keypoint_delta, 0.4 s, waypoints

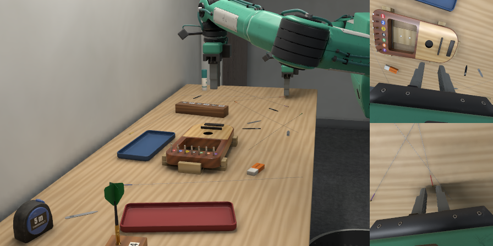R 419 437 1849, 1 100 0, 20 0 98, 20. L 82 271 1271, 0 100 0, 26 0 97, 30. Base. Camera 462, -1 29 96, 100 2 0

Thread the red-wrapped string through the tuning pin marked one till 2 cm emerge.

R499512498500500500500500500 L500500500500500500500500500
